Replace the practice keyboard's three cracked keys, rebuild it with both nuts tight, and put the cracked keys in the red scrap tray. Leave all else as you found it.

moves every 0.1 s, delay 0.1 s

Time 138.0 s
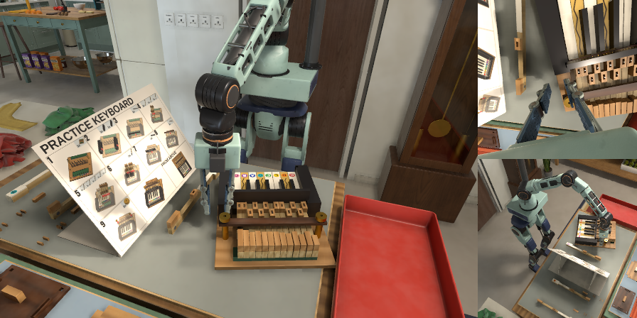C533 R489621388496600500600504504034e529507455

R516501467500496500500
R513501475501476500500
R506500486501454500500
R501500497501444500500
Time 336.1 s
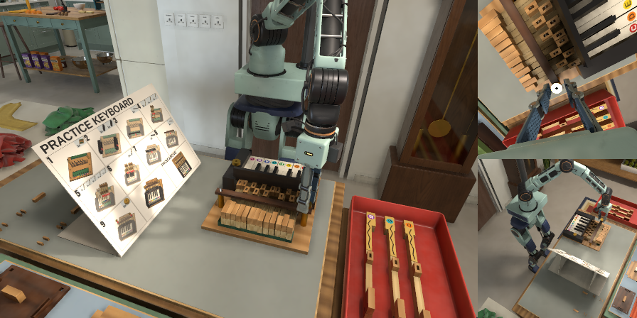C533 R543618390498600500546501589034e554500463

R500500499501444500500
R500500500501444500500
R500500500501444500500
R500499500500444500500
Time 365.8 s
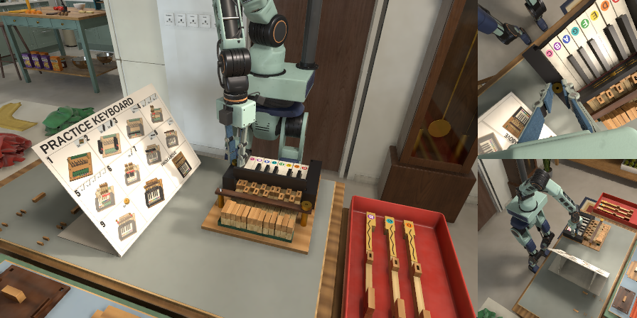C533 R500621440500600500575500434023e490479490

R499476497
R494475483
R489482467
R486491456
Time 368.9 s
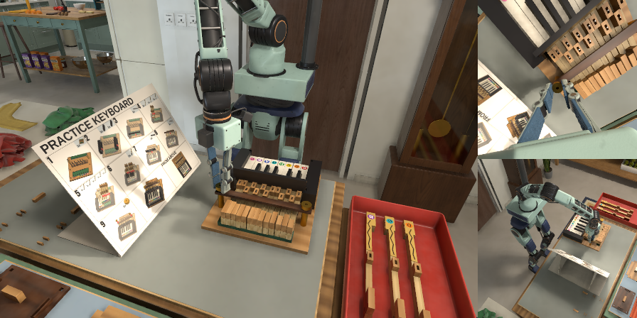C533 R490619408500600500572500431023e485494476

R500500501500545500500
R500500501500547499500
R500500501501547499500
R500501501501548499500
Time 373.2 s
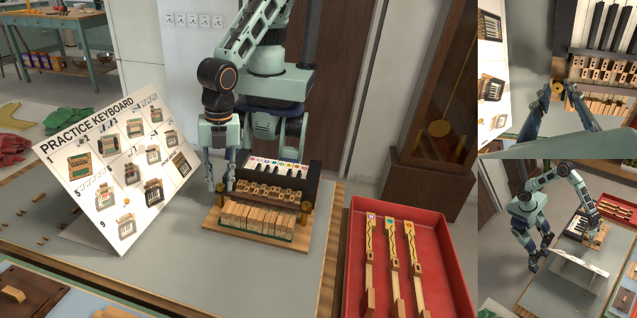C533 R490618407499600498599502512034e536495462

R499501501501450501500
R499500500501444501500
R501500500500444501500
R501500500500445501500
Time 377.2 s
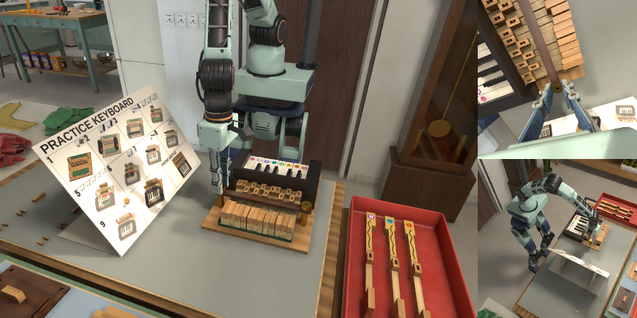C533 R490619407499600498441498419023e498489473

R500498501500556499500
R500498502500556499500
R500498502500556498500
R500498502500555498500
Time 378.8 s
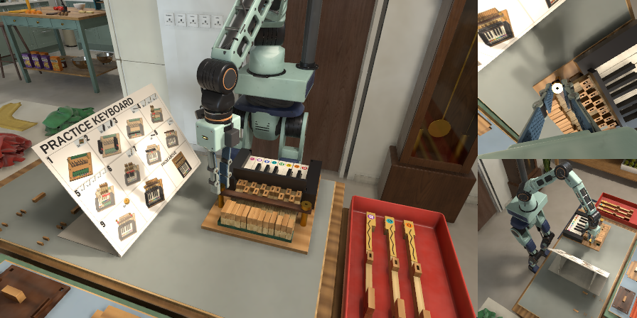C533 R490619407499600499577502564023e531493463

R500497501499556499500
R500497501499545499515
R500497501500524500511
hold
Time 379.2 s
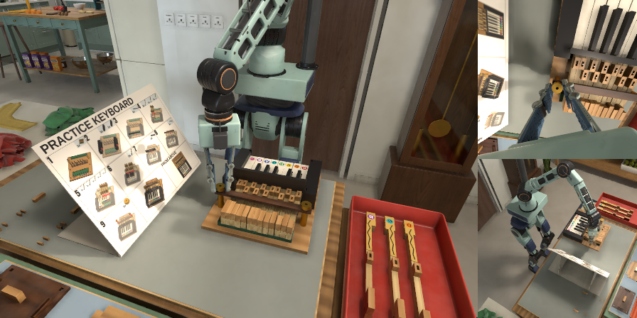C533 R489618407499600498600501507034e536495462

R501500500500500500500
R501502500500489500500
R500501501500467501500
R500500501501450501500
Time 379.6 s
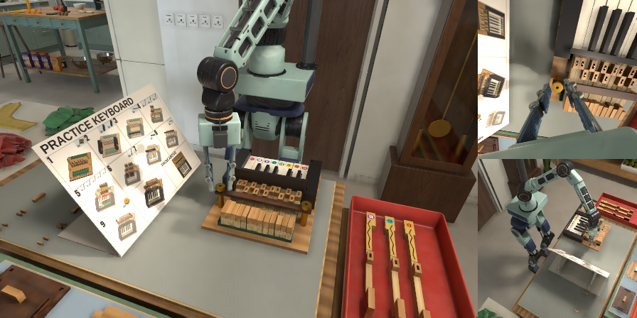C533 R490618408499600498596502529034e534494463

R500500500501445501500
R500500499500443501500
R500500500500444501500
R500500500501444501500
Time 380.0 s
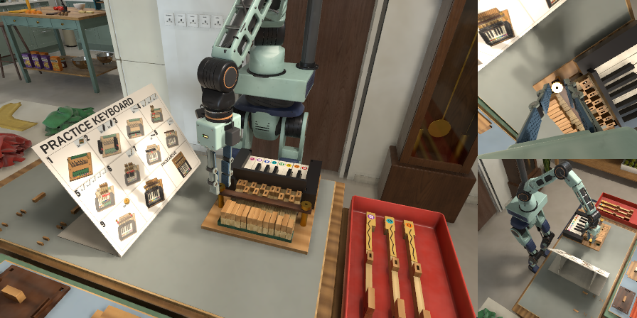C533 R490618407499600498552502585034e528491464

R500500500501444501500
R500500500500444501500
R500500500500444501500
R500500499501445501500
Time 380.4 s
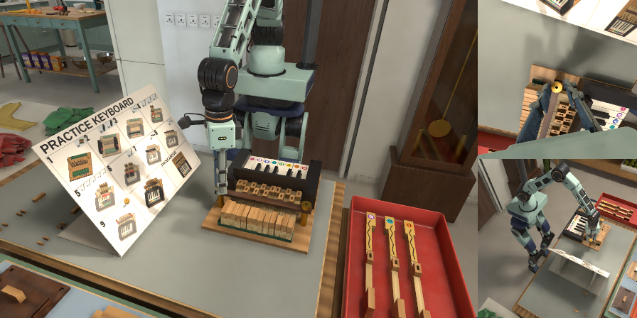C533 R490618408499600498470501596034e520489467

R500500499501444501500
R500500500500445501500
R500500501500445501500
R500500501501444501500
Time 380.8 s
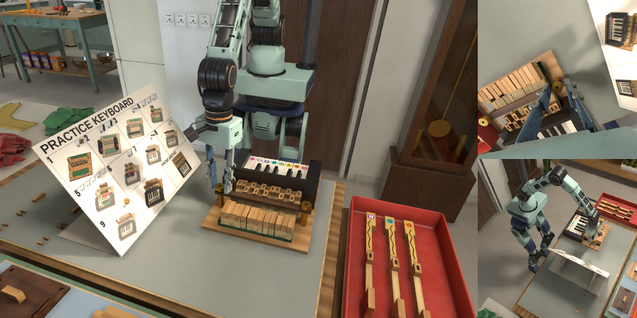C533 R490618408499600498405499531034e510488470

R500500500501444501500
R500500500500444501500
R500500500500445501500
R500500500500444502500
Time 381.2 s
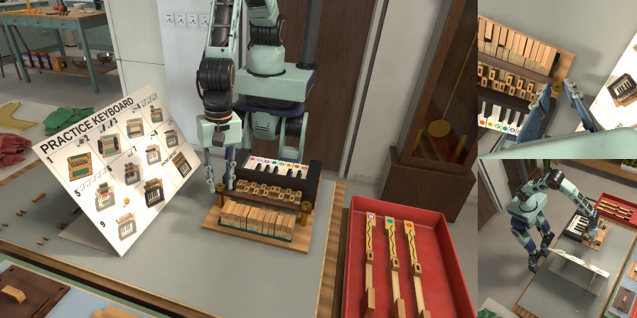C533 R490619408499600498414498450034e501489472

R500500499500444502500e486503504
R500500500500444501500
R500500500501444501500
R500501501501444502500
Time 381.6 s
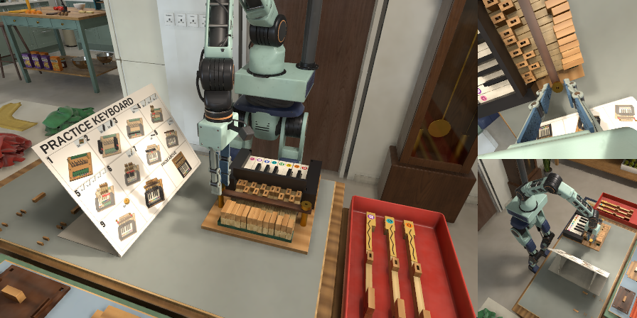C533 R489619408499600498480498402034e494490474

R500501500500444502500
R500500500500445501500
R500500500500444501500
R500500500500454501500
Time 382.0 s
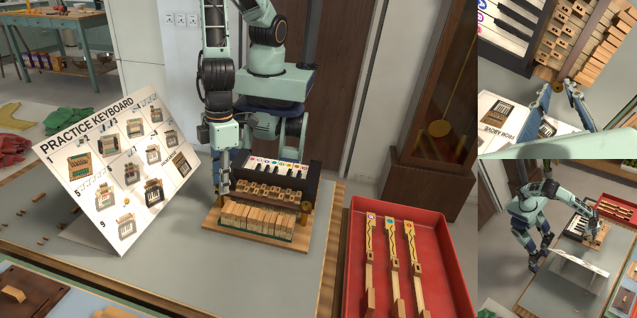C533 R490619408499600498561499421034e486493477

R500500500500478501500
R500500500500494500500
hold
hold
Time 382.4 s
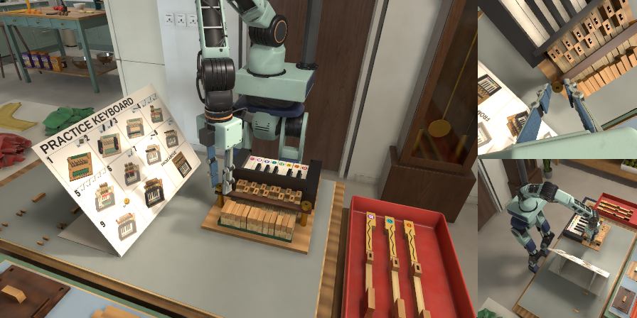C533 R490619408499600498576500435034e484494477

R500500500500500500477
hold
hold
hold
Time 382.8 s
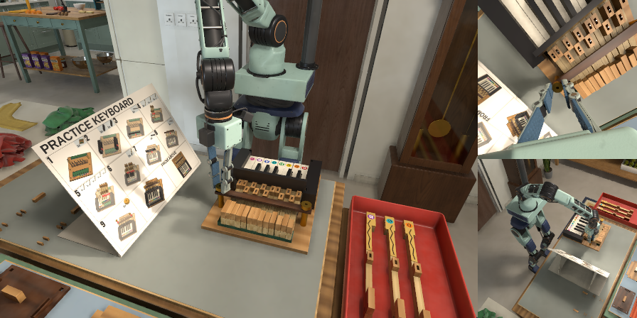C533 R489619408499600498576500435024e484494477

hold
hold
R500500501500511500500
R500500501500533499500
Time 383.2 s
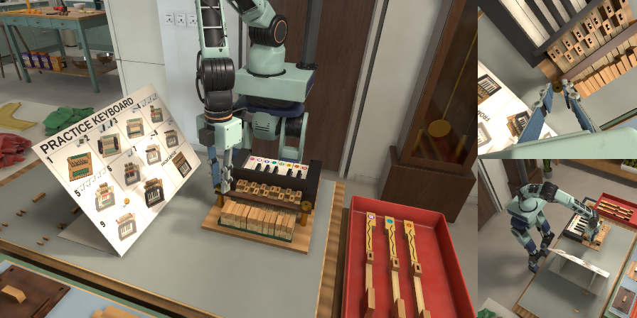C533 R489619408499600498571499430023e485494477

R500500500500550498500
R500500501500555498500
R500500501500555498500
R500500501499556499500
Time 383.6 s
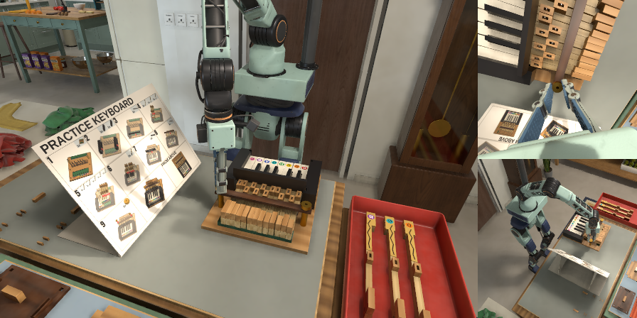C533 R490619408499600499511499401023e490492475

R500500501499556499500
R500500501500556499500
R500500501500555498500
R500500501500555498500
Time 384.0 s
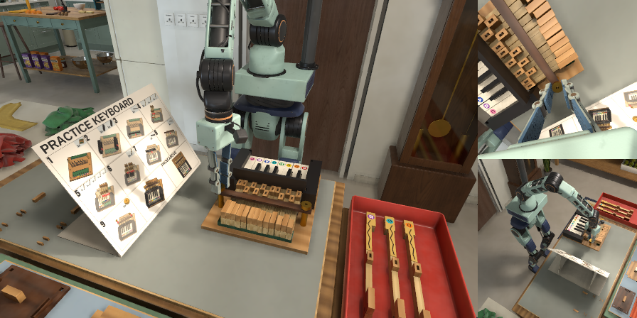C533 R489619408499600498425498434023e500489472

R500500501500555499500
R500500501500557499500
R500500501500557499500
R500500502500556498500
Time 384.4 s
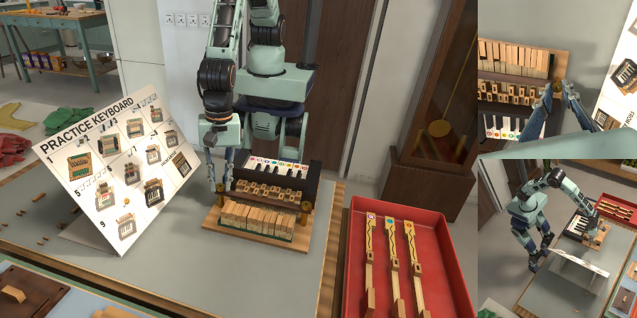C533 R489619407498600498400498502023e507488471

R500500502500556498500
R500500502500555498500
R500500502500556498500
R500500502499555498500
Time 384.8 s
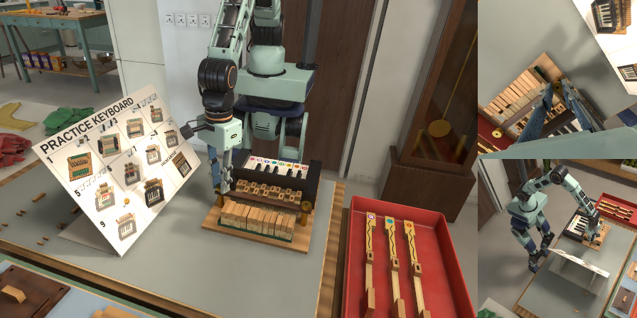C533 R489619407499600498435500576023e515489468

R500500502499555499500
R500500502500556499500
R500500502499556499500
R500500502499557499500
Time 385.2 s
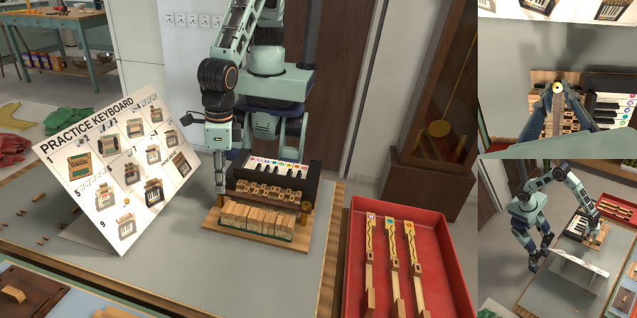C533 R490618407499600498524502597023e525491465

R500500502499556499500
R500500502499555499500
R500499502500555499500
R500499502500556499500
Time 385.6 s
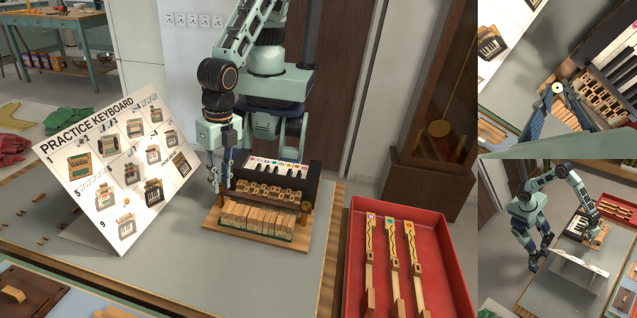C533 R490618407499600498588502547023e533493463

R500499502500546499515
R500499501500524499511
hold
hold
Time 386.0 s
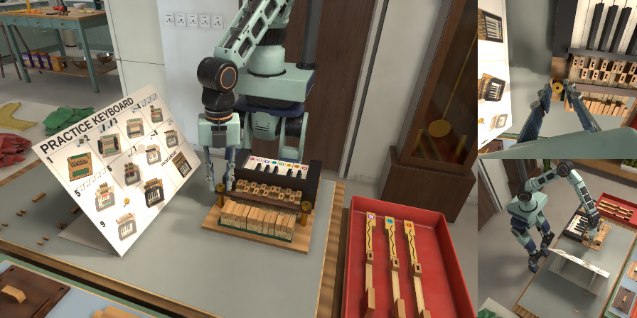C533 R490618408499600498600501506034e537495462

R500501500500489501500
R500501501500467501500
R500500501501450501500
R499500500501445501500
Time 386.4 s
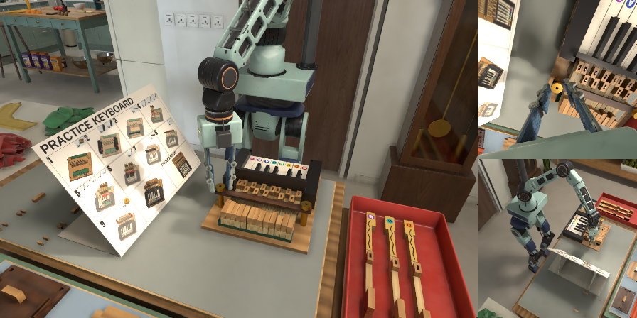C533 R490618408499600498588502548034e533493463

R500500499501444501500
R500500499500443501500
R500500500500444501500
R500500500501445501500
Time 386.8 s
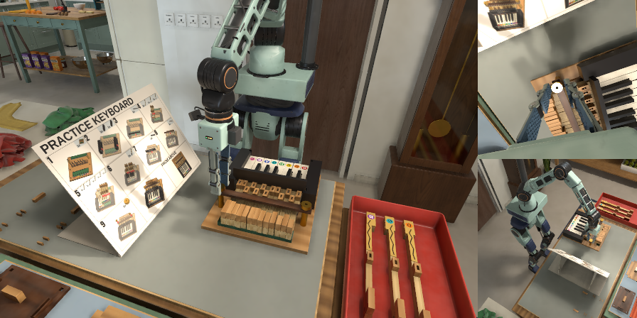C533 R490619408499600498532502595034e527491465

R500500500501445501500
R500500500500444501500
R500500500500444501500
R500499500501445501500
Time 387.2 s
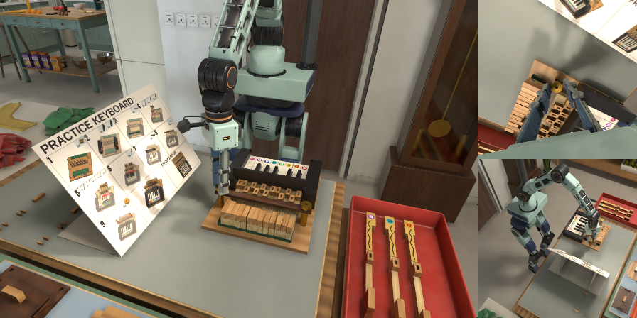C533 R489619408499600498442501581034e516489468

R501500500501445501500
R500500500500444501500
R500500500500444501500
R500500500501445501500
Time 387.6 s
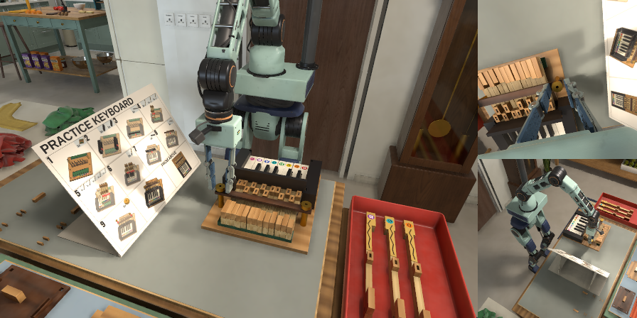C533 R490619408499600498401499510034e508488470

R500501500501445501500
R500501500500444501500
R500500500500444502500
R500500500500444502500
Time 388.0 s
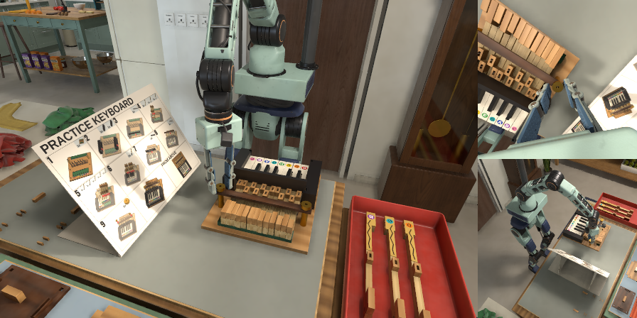C533 R489619408499600498419498441034e502489472

R500500500500444501500
R500500500501445501500
R500500500501444502500
R500500500500445501500
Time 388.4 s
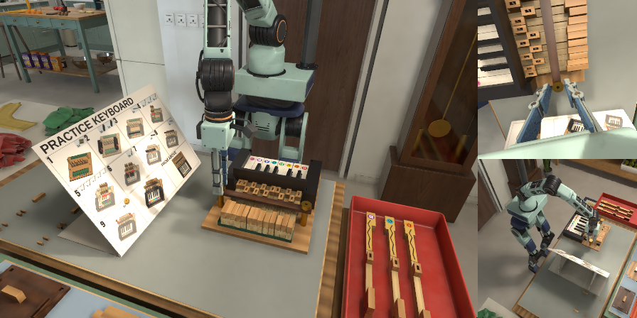C533 R489619408498600499502499400034e492491475

R500500500500445501500
R500501500500445501500
R501501500500454501500
R500500500500477501500
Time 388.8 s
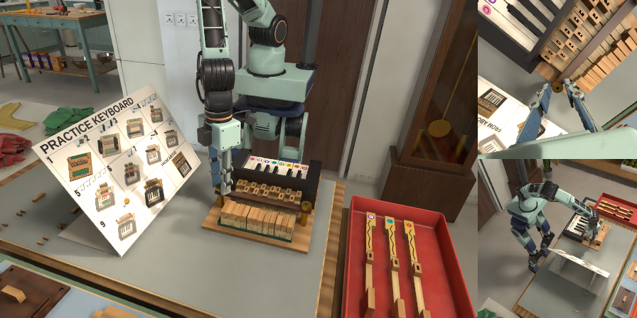C533 R489619408499600498572500431034e484494477

R500500500500494500500
hold
hold
R500500500500501500477
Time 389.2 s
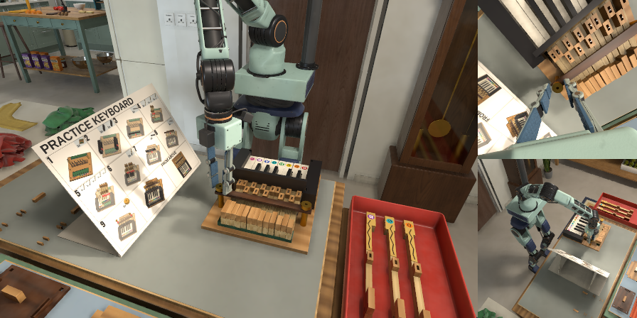C533 R489619408499600498576500435034e484495477

hold
hold
hold
hold
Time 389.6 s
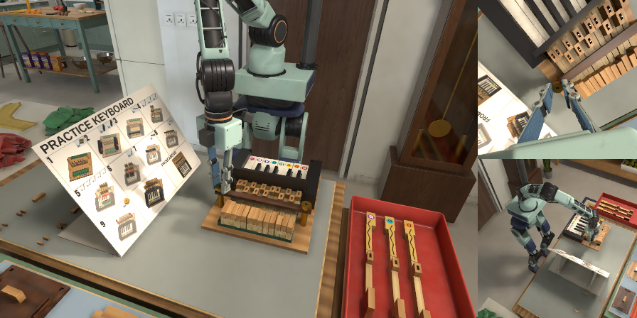C533 R490619408499600498575500434023e484495477

hold
R500499500500511500500
R500500500500533499500
R500500500500549499500
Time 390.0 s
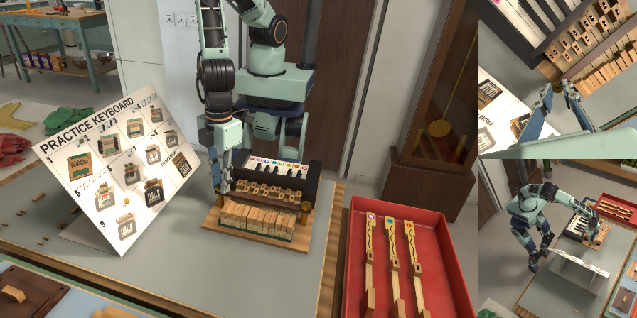C533 R490619408499600498566500425023e484494477

R500499500499555499500
R500499501499556498500
R499499501499556498500
R499499501500556499500
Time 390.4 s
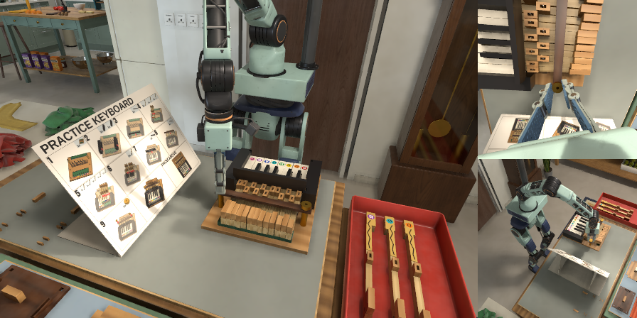C533 R490619408499600498480498402023e494491474

R500499501500556499500
R500499501500556499500
R500499502500556498500
R500499502500556498500
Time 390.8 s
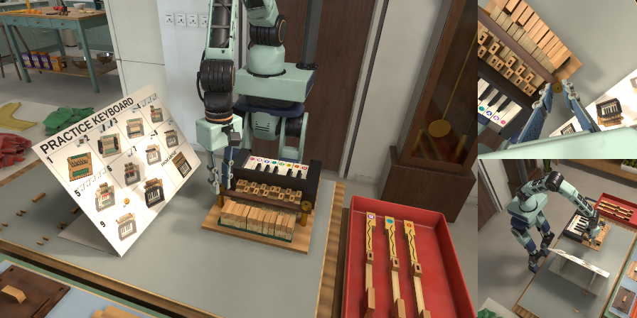C533 R490619407499600498413498451023e502489472

R500499502500556498500
R500499502500555499500
R500499502500555498500
R500499502500557498500
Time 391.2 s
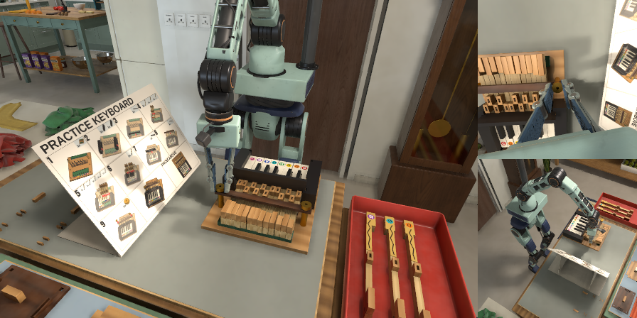C533 R489619407498600498402499522023e508488470

R500499502500556498500
R500499502500556498500
R501499502499556498500
R501499502499555498500
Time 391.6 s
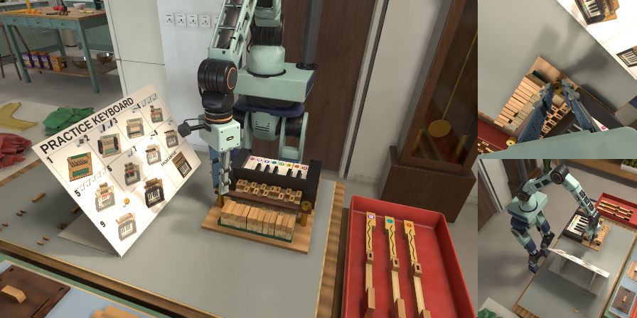C533 R489619407498600498462501592023e518489467

R501499502499556498500
R501499502499556499500
R501499502500556499500
R501499501500556499500
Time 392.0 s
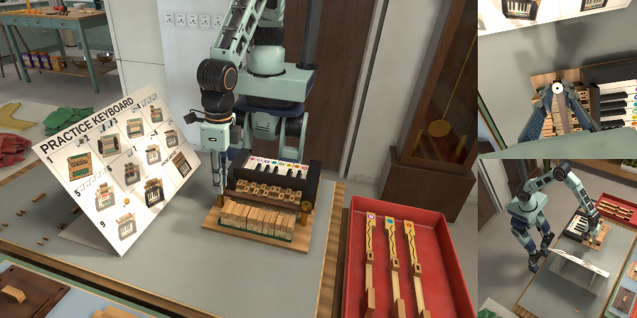C533 R489619407499600498544502590023e526491465

R500499501499556499500
R500499501499556499500
R500498501499556499500
R500498501500545499515
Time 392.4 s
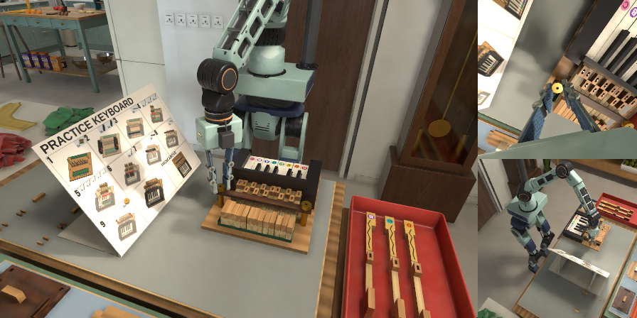C533 R490619407499600498593502537023e532494463

R500498501500523499511
hold
R501499501500500500500
R501501500500489501500
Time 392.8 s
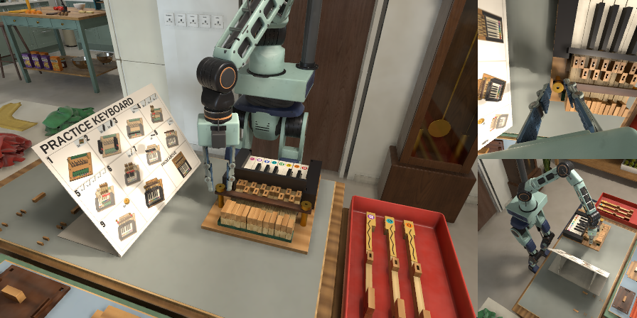C533 R490618408499600498600501506034e536495462

R500501500501467501500
R500500500501450501500
R499500500500444501500
R500500500501445501500
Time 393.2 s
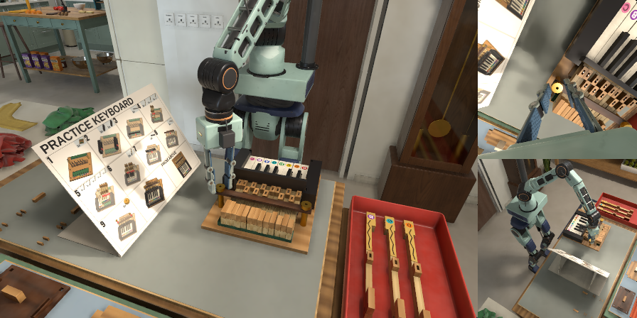C533 R490618408499600498583502556034e532493463

R500500500501444501500
R500500500501444501500
R500500500500444501500
R500500499500444501500e484496505
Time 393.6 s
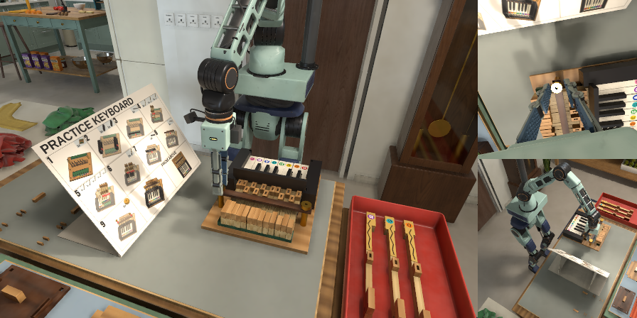C533 R490619408498600498501502600034e522490466

R500500500501445501500
R500500500501444501500
R500500500500444501500
R500500500500444501500
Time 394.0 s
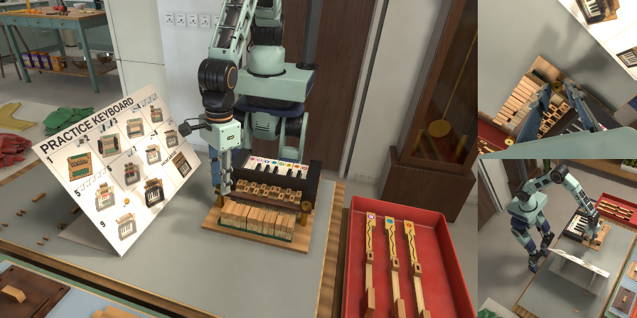C533 R489619408499600498426500568034e515489468

R500500500501444501500
R500500500501444501500
R500500500501444501500
R500500500500444501500
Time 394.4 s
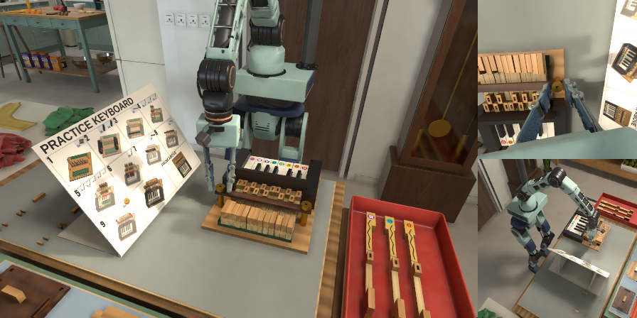C533 R489619408499600499401499489034e506489471

R500500500500445501500
R500500500500444502500
R500500500500444502500
R500500500501445501500
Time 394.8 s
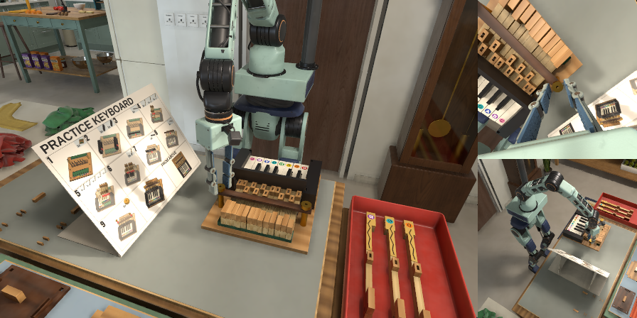C533 R489619408498600498442498418034e498489473

R500501500501445501500
R500501500500445501500
R500500500500444501500
R500500500500445502500
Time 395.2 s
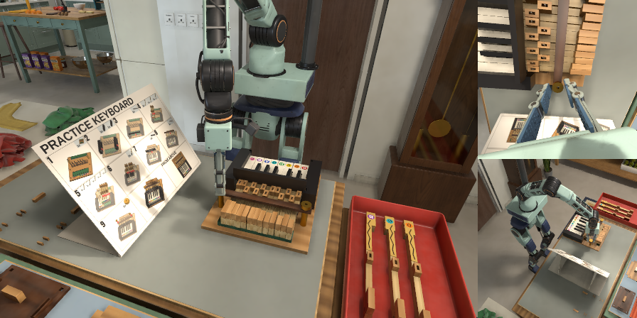C533 R489619408499600498523499403034e490492476

R500500500500445502500
R501500500500454501500
R500500500500477500500
hold
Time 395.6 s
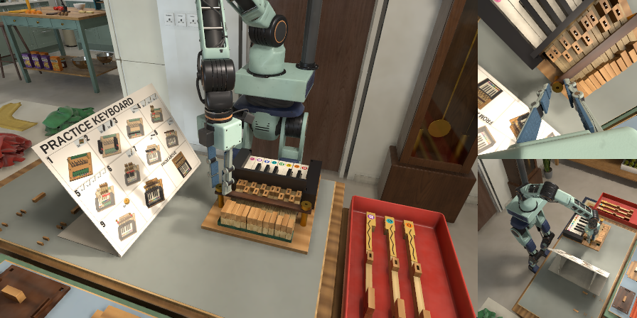C533 R489619408499600498575500434034e484494477

R500500500500500500500
hold
R500500500500500500477
hold
hold
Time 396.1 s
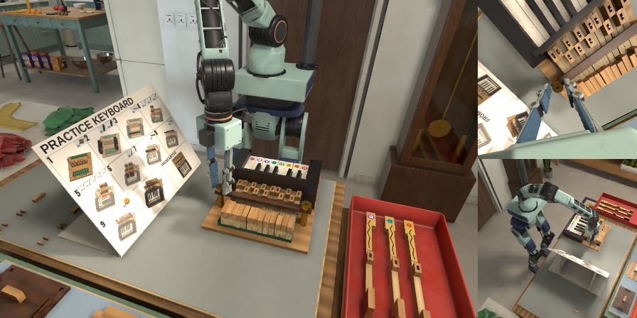C533 R489619408499600498576500435032e484494477

hold
hold
hold
R500500500500511500500
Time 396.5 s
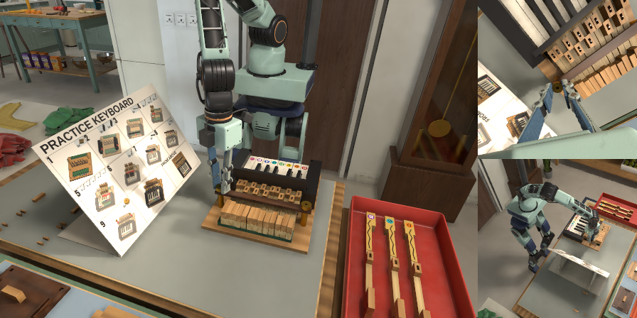C533 R490619408499600498576500435023e484495477

R500500500500532499500
R500500500500547498500
R500500500499553498500
R500500501499554499500
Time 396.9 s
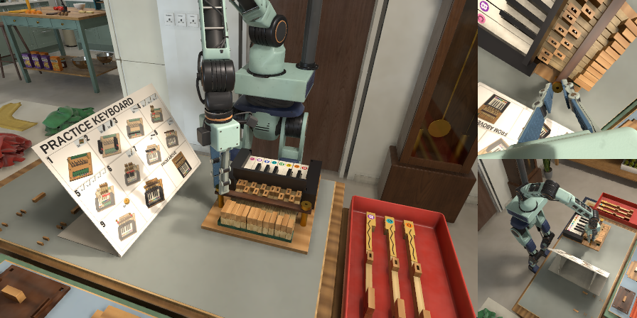C533 R490619408499600499533499406023e490492475

R500500501499553499500
R500500501499554498500
R500500501499554498500
R500500501500553499500
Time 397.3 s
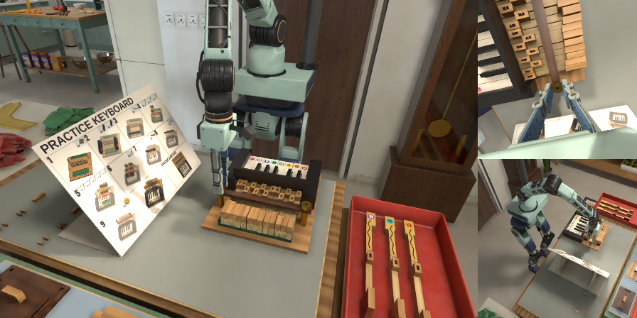C533 R490619408499600498463498407023e496490474

R500500501500554499500
R500500501500554499500
R500500501500554498500
R500500501500553498500
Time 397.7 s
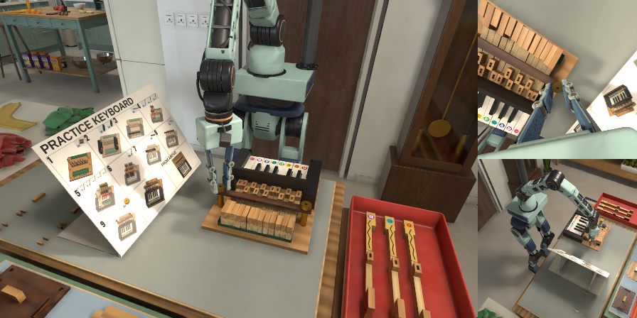C533 R490619407499600498407498463023e504489471

R500499502500554498500
R500499502500555499500
R500499502500554499500
R500499502500553498500
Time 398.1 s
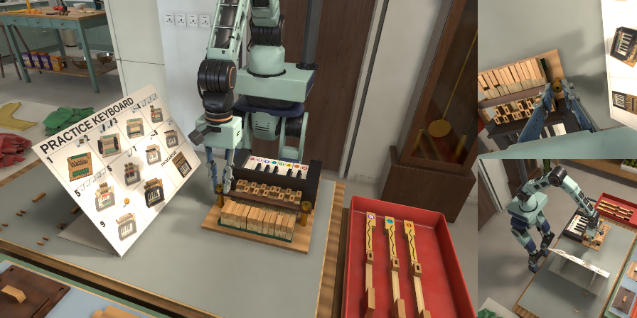C533 R489619407498600498409499542023e512488469

R500499502500554498500
R500499502499543498500
R500499501499523499500
R500499501
